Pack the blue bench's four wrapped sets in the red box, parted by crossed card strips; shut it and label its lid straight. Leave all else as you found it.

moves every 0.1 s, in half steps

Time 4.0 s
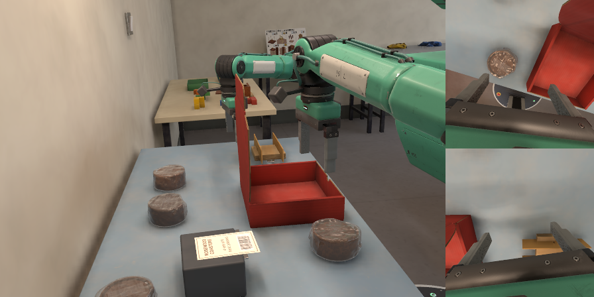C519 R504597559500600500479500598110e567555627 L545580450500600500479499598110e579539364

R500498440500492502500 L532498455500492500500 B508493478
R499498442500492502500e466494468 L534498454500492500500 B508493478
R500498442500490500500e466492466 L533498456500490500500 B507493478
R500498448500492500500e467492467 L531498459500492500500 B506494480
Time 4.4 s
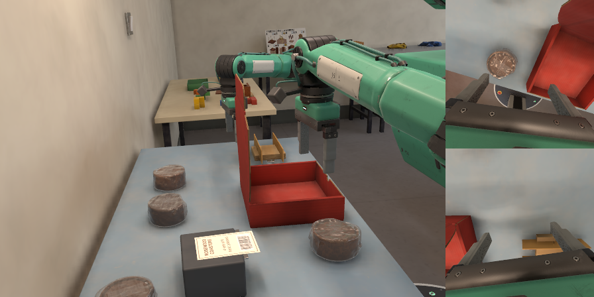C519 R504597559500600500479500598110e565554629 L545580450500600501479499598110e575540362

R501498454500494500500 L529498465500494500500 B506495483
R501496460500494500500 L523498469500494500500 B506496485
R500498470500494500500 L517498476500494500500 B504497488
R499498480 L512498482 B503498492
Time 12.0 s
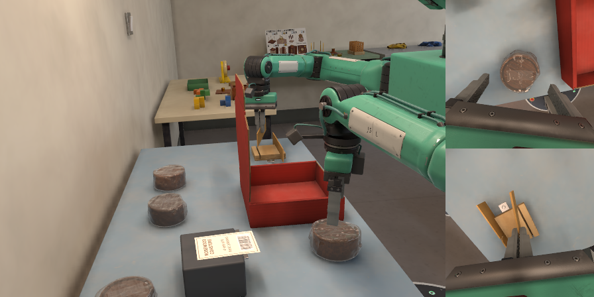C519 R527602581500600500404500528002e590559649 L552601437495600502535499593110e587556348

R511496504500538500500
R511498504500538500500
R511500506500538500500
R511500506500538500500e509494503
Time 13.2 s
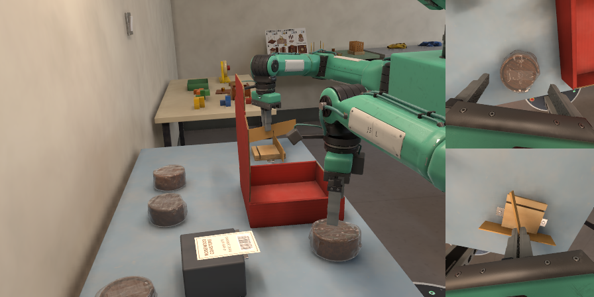C519 R533601585500600500457500590002e596559652 L552601437495600502535499593110e587556348

R511498504502538500500
R511498504500538500500
R511498506500538500500
R511498506500534500500
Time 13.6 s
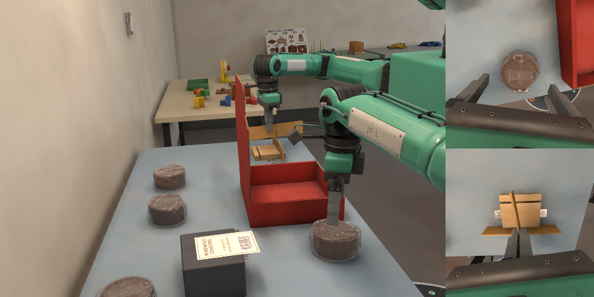C519 R535601586500600500484500599002e598559653 L552601437495600502535499593110e587556348

R509498503500526500500
R506498501500518500500
R504498501500510500500
hold
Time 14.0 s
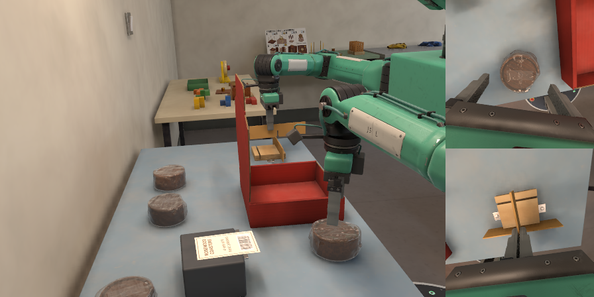C519 R536601586500600500495500600002e600559653 L552601437495600502535499593110e587556348

hold
hold
R502508500
R502518500e502500502
R502526500e502500502
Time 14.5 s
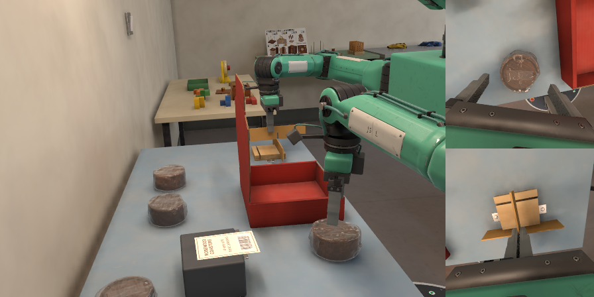C519 R536604587500600500495500600002e600559653 L552601437495600502535499593110e587556348

R502526500
R504530499
R502530500500500502500
R502524500
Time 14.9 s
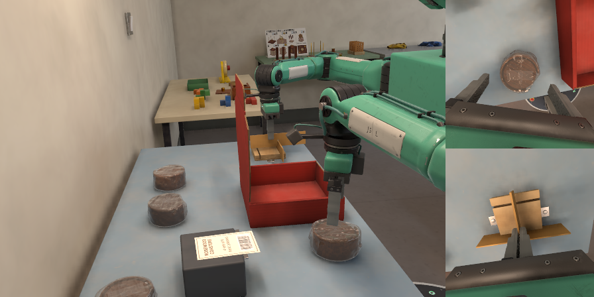C519 R536611587500600500495500600002e601561654 L552601437495600502535499593110e587556348

R502516498
hold
R502500500
hold
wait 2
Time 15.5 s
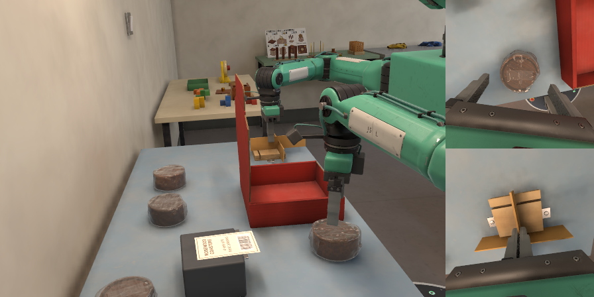C519 R536612587500600500495500600002e601561654 L552601437495600502535500594110e587556348

R502498500500500500520
hold
hold
hold
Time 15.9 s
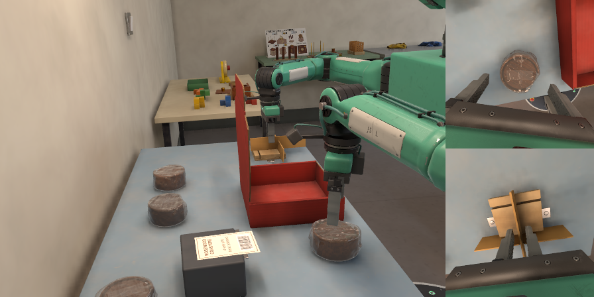C519 R536612587500600500495500600022e601561654 L552601437495600502535499594110e587556348

R502496498
R502480498
R502462500500498500504
R502460500500488500500
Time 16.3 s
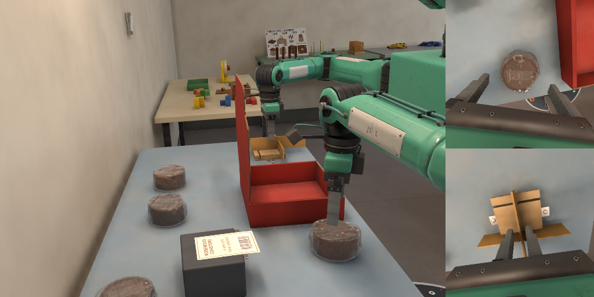C519 R536608587500600500495500600025e601560654 L552601437495600502535500594110e587556348

R504468497500478500500
R505480495500468500500
R507490493500464500505
R507494495500462500500
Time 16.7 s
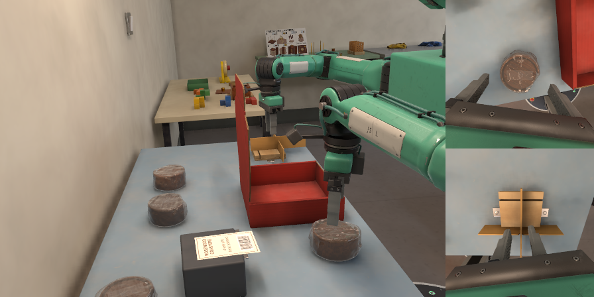C519 R537604586500600500474500597031e600560653 L552601437495600502535499593110e587556348

R507494495500462500500
R507492495500462500500
R507492495500462500505
R507494495500462500500e498494498
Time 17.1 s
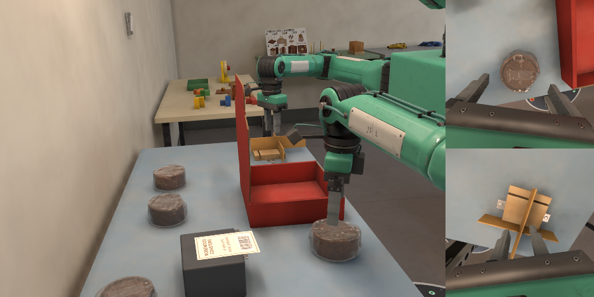C519 R538603585500600500448500585036e600560653 L552601437495600502535499593110e587556348

R507494495500462500500e495492497
R505494495500462500500
R505494495500462500500
R507496493500462500500
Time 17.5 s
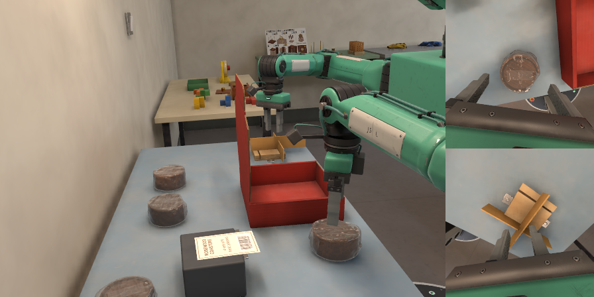C519 R539602584500600500426500567036e600559653 L552601437495600502535500594110e587556348

R509498493500462500504
R507500495500462500500
R507500495500462500500
R507500495500462500500
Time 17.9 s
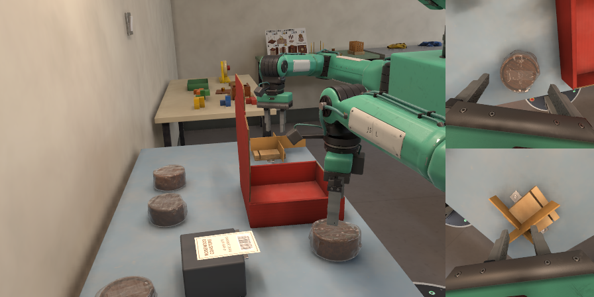C519 R540602583500600500410500544040e600559653 L552601437495600502535500593110e587556348

R507498495498462500500
R507498493498462500500
R509500493500462500500
R509500495500462500500
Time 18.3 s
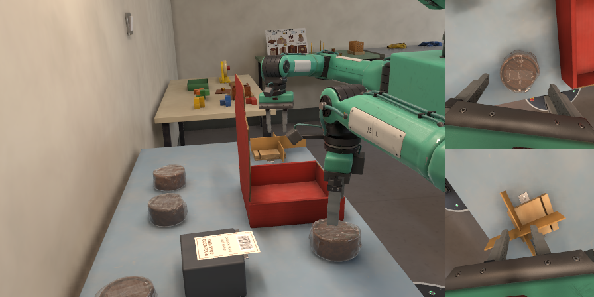C519 R541602581500600500401500517040e600560653 L552601437495600502535500593110e587556348

R507500495500464502500
R505498495500472502500
R504498497500482500500e498494498
hold
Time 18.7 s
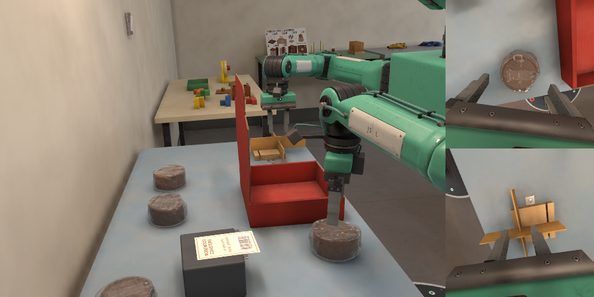C519 R542602580500600500400500496040e600559653 L552601437495600502535500593110e587556348

R502498500500498500500
hold
hold
R504524499
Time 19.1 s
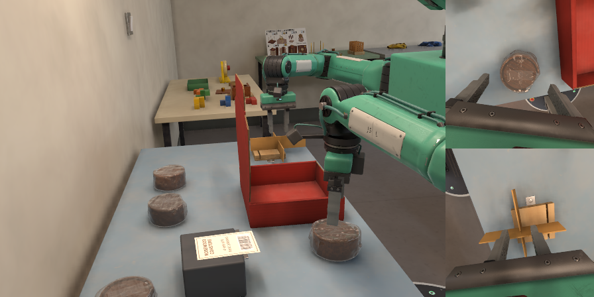C519 R542603580500600500400500495040e600559653 L552601437495600502535499594110e587556348

R506548497500498500500
R504554499 L502500500
R502548500
R502536500
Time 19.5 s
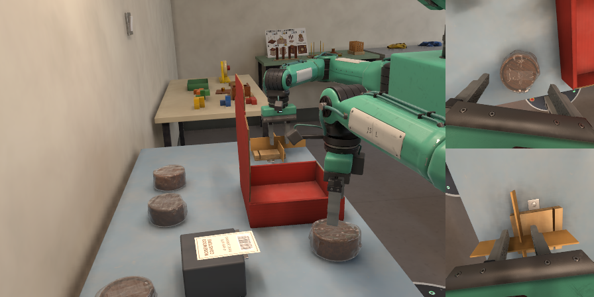C519 R543614580500600500400500494040e600562653 L552601437495600502535499593110e587556348

R502524500
R502508500
R502502500
hold
R502498498500500500492
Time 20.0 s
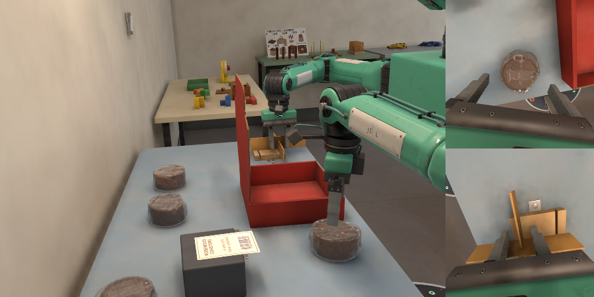C519 R543616580500600500400500494040e601563654 L552601437495600502535499593110e587556348

hold
R502498500500500500492
hold
R502498500500500500492
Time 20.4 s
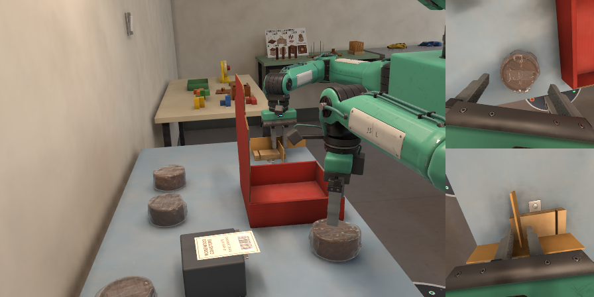C519 R543616580500600500400500494025e601563654 L552601437495600502535499594110e587556348

hold
R502498500500500500492
hold
R502498500500500500497
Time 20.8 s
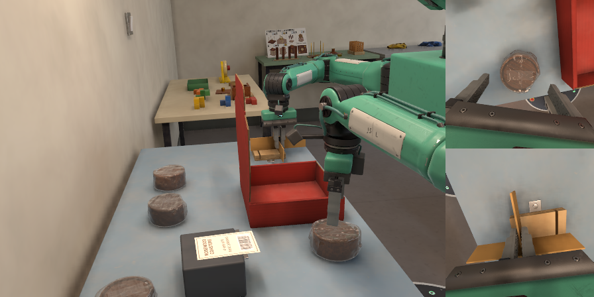C519 R543616580500600500400500494008e601563654 L552601437495600502535499594110e587556348

hold
R502498500500500500497
hold
hold
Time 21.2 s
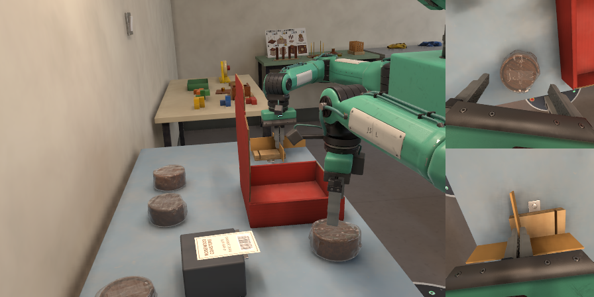C519 R542616580500600500400500494002e601563654 L552601437495600502535499593110e587556348

R504492499
R504484499
R504474499
R503466495
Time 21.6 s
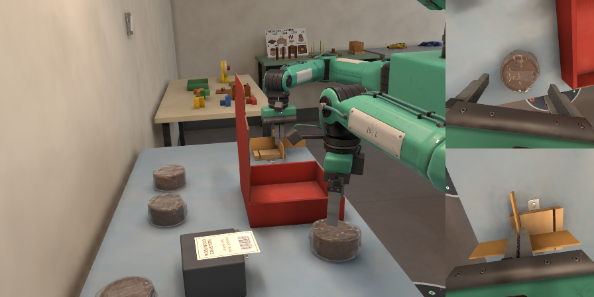C519 R543613580500600500400500494002e601562654 L552601437495600502535499594110e587556348

R501454480
R498448458
R495452428e426480467
R493458404e406474454
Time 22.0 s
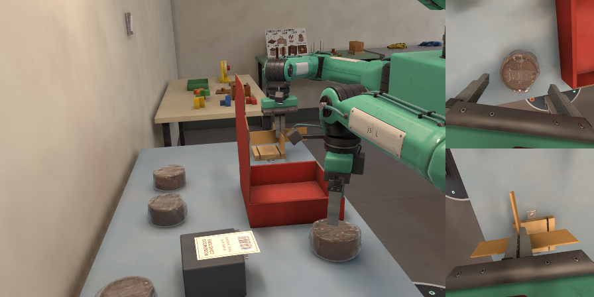C519 R542603569500600500400500494002e592559650 L552601437495600502535500594110e587556348

R492468394500502500500e398476443
R493476390e396478431
R495482391
R495482389
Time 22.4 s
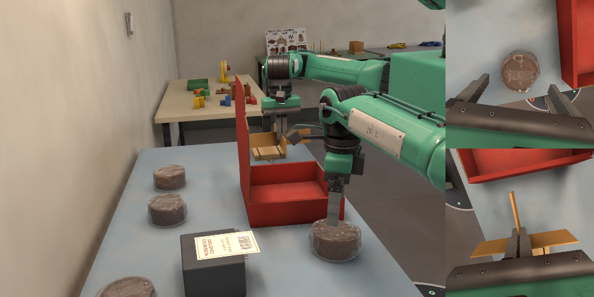C519 R540598546501600500400501495002e570554636 L552601437495600502535500594110e587556348

R493484390500502502500
R493486390
R493490390
R493494390e434484403
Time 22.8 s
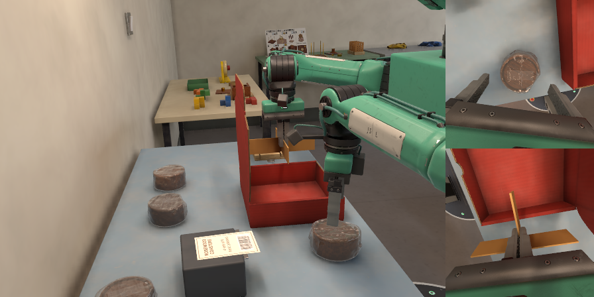C519 R538596522500600501400500496002e552551616 L552601436495600502535500594110e587556348

R493500392
R493502390498502500500
R493508392
R494510396
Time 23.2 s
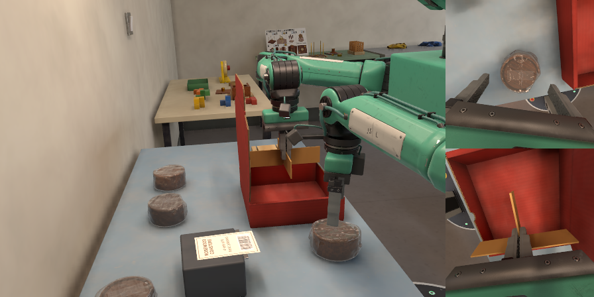C519 R536597498500600500400500497002e541550594 L552601436495600502535499594110e587556348

R495510414e473502417
R496506438e484496436
R499502470
R501500492
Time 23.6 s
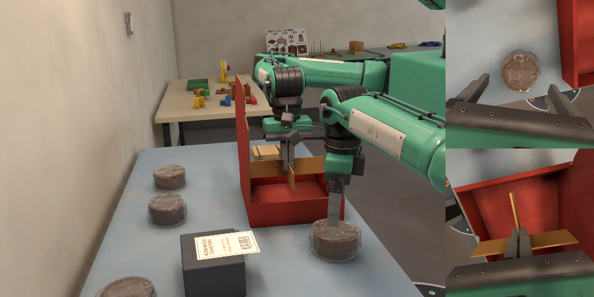C519 R536599487500600500400500497002e537549580 L552602436495600503535499593110e587556348

hold
hold
hold
hold
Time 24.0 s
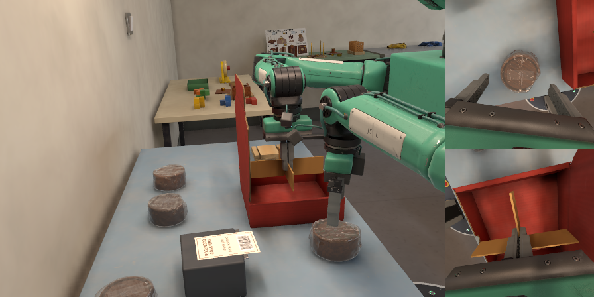C519 R536599487500600500400500497002e537549580 L552601436495600503535499593110e587556348

R503500504
R501500506
hold
hold
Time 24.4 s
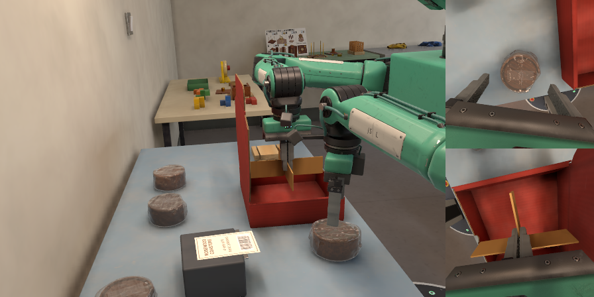C519 R535599487500600500400500497002e537549581 L552601436495600502535499594110e587556348

hold
R504518499500498500500
R503538495500496500500
R504560497
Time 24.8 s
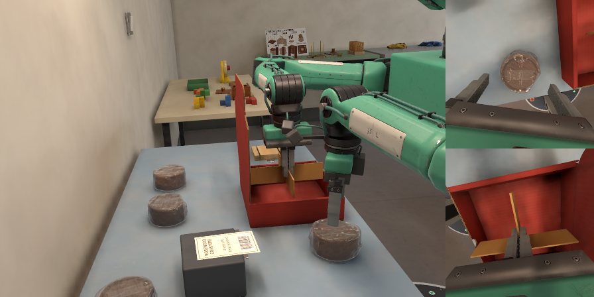C519 R536604487500600500400500495002e537552580 L552601436495600503535499594110e587556348

R502566500
R502556502
R502536502
R502518502
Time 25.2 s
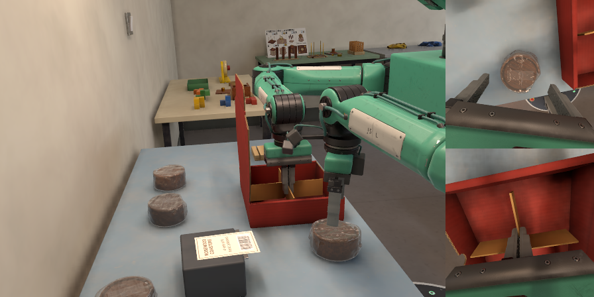C519 R536615487500600500400500495002e536559580 L552601436495600503535499593110e587556348

hold
hold
hold
R502498502
R502502502
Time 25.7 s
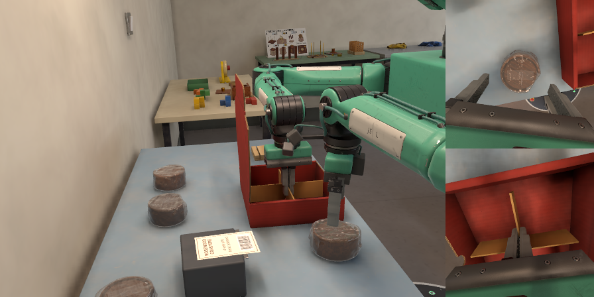C519 R536616487500600500400500495002e536559580 L552601436495600503535499593110e587556348

R502506502
R502508502
R500508502
R500508502
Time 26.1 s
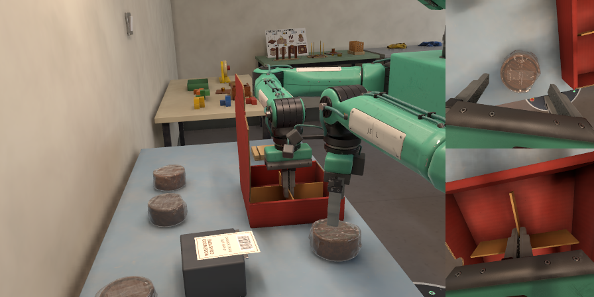C519 R536617487500600500400500495002e536560580 L552601436495600503535499593110e587556348

R502498502
hold
hold
hold
hold
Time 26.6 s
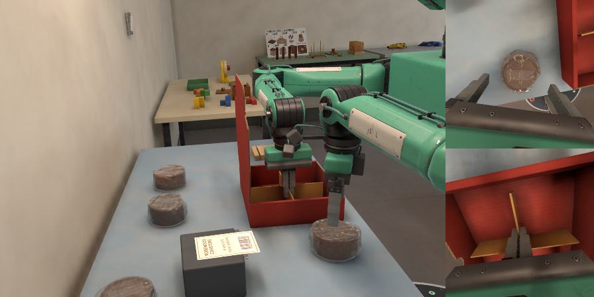C519 R536617487500600500400500495002e536560580 L552601436495600503535499594110e587556348

R500498502
L500506502
L500526502
L498546502
L498558502
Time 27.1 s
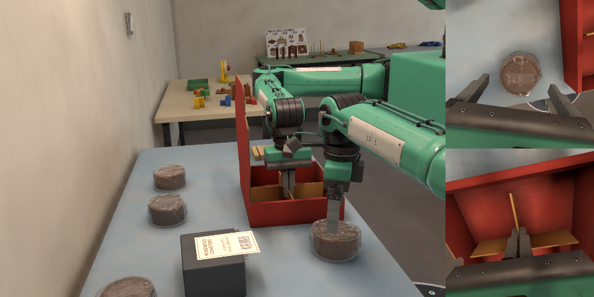C519 R536617487500600500400500495002e536560580 L552607436495600503535499594110e587559348

L498558502
L500544502
L500526502
L500510502
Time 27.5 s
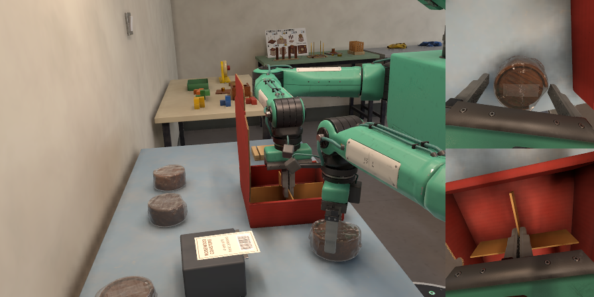C519 R536617487500600500400500495002e536560580 L551617437495600503535499593110e587563348

hold
hold
R502498502500500500520 L502498502500500500492
hold
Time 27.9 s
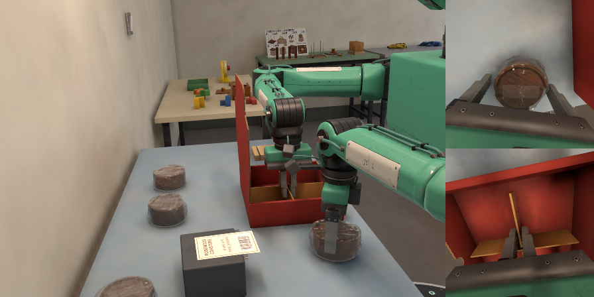C519 R536617487500600500400500495020e536560580 L551617437495600503535499593102e587563348

L502498502500500500492
hold
L502498502500500500492
hold
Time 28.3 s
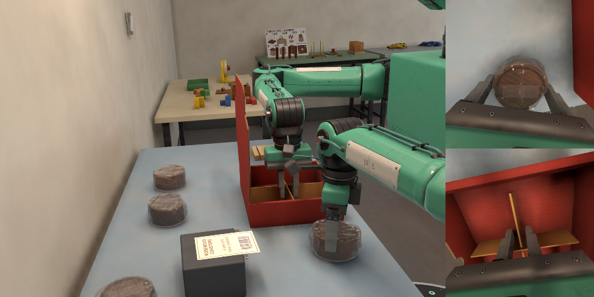C519 R536617487500600500400500495022e536560580 L551617437495600503535499593091e587563348

L500498502500500500492
hold
hold
L502498502
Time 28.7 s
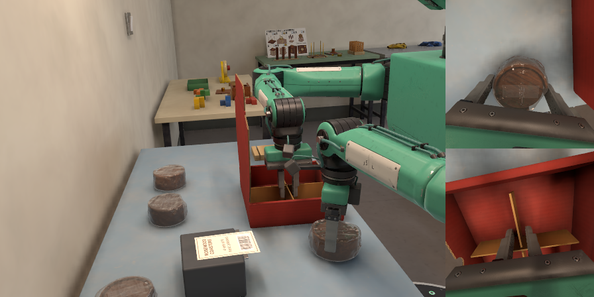C519 R536617487500600500400500495022e536560580 L551617437495600503536499593091e587563348

hold
hold
L503498504
hold
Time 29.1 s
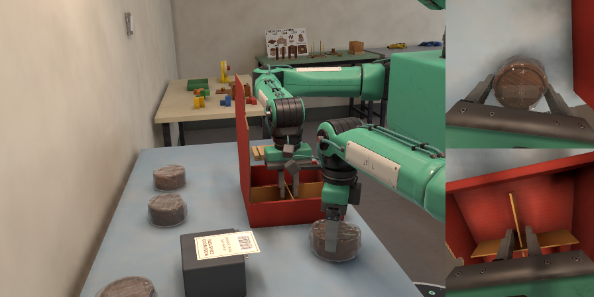C519 R536617487500600500400500495022e536560580 L551617437495600503535499593091e587563348

hold
hold
hold
hold
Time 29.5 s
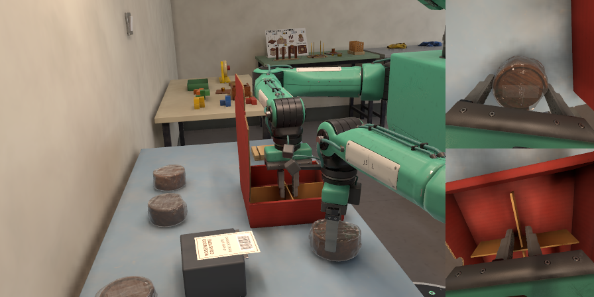C519 R536617487500600500400500495022e536560580 L551617437495600503535499593091e587563348

hold
hold
hold
hold
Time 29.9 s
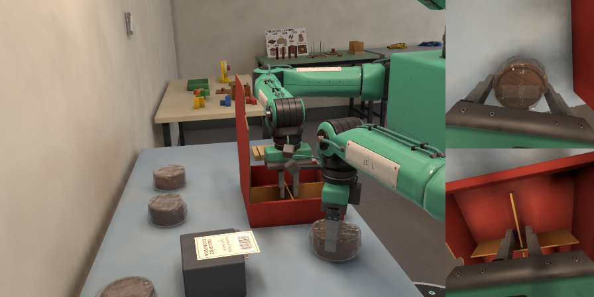C519 R536617487500600500400500495022e536560580 L551617437495600503535499593091e587563348

hold
hold
R500482502
R501464504 L501492504
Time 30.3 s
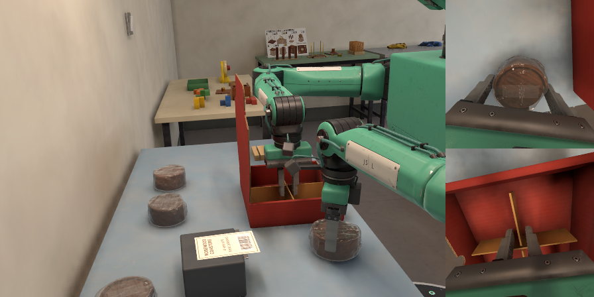C519 R536615487500600500400500495022e536559580 L551617437495600503535499593091e587563348

R502446512500502500500 L500464514498504500500
R504440526500506500513 L500432526498506500500e471468519
R503448560498516500500 L497414547500510502500e456456529
R502466593498524502521 L496412563500512500500
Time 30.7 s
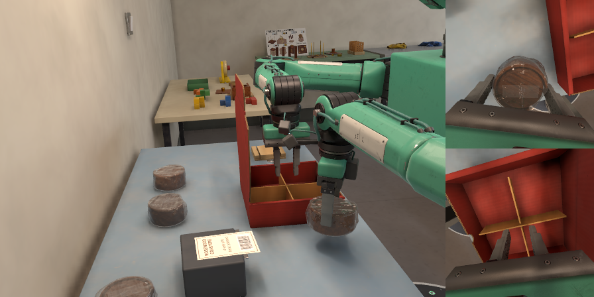C519 R536604495500600499400500503044e538554586 L551604443495600503541499591091e581557352

R501478609498526500500 L494426580500514500500
R495482612500528500510 L494440590500514500500
R489486611500528500500e552494599 L493462598500514500500
R482488608500528500511 L494476604500514500500
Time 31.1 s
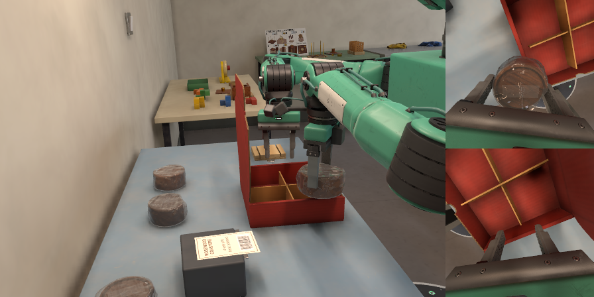C519 R534601519499600499403499523065e547553609 L549593463496600503550500587091e565550367

R472492608500528500500 L495490608500514500500e426482596
R462496605500526500511 L494500608500514502500e434484599
R450498597500526502500 L494506606500514502500
R439498586500528502510 L494510606502514500500
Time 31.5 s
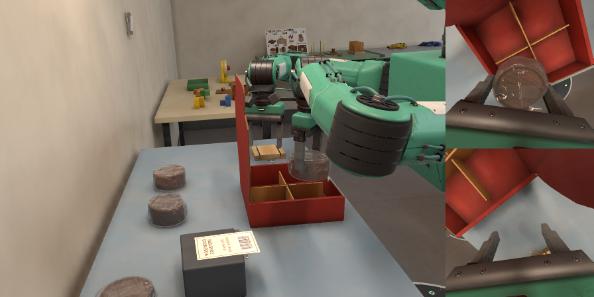C519 R525600540498600498409499542087e560554626 L548593486496600503558500581091e550547388

R425500576500528500500 L495514608502514500500
R414502562500528500511 L496514602502512502500
R404502545500528502500e493500493 L497512583500510502500
R397500528500528502511e478496477 L497510559500508500500
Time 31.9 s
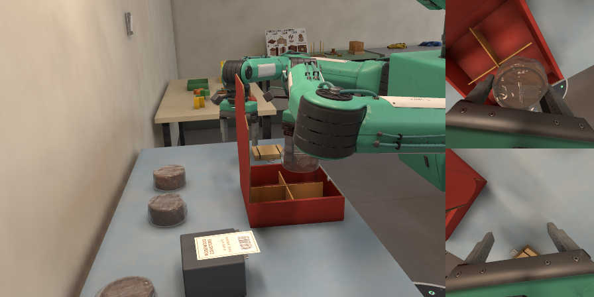C519 R505601553498600498420500560108e563555629 L547597506496600503565500576091e542548410

R392496509500528502500e458496454 L498504529
R391496491500528502500e448498439
R391494474501528504500e442496426
R393494462501528504500e443498418
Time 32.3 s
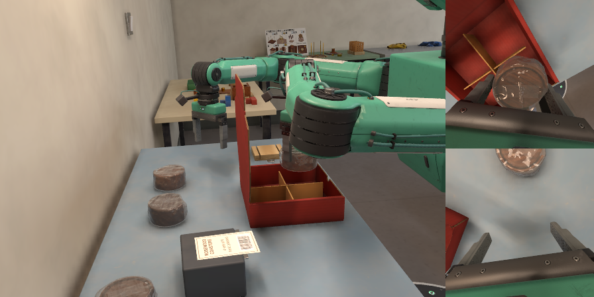C519 R482600552497600498434500575110e554554618 L546597508497600504566500575091e541549413

R395494451499528504500e439498404
R402496444498526502500e439498392
R405500434500528502500e445498381
R410502431501526504500
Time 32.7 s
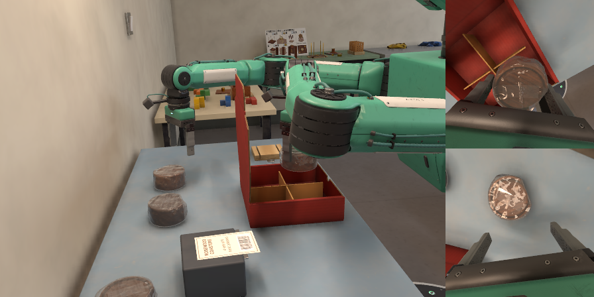C519 R462600541497600498450500587110e542553598 L546597508497600503566500575091e541549414

R430504440501522504500
R452506455500516502500
R478502473500508502500
hold
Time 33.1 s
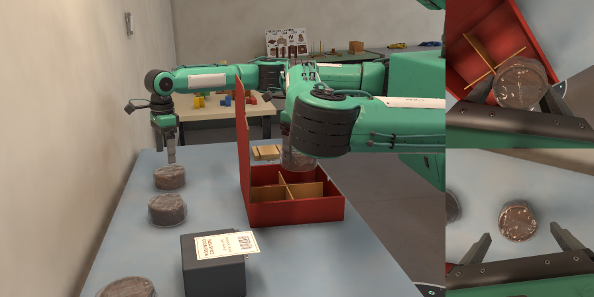C519 R453602533496600498459500591110e536554580 L546597508497600504566500575091e541548414

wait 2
L502498500
hold
R503498495 L502498498
R503496493 L501498496
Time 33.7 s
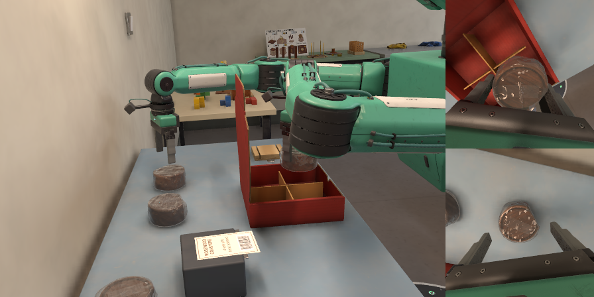C519 R453602533495600498459500591110e536554580 L546597508497600504566500575091e541548413

hold
hold
hold
L509502503
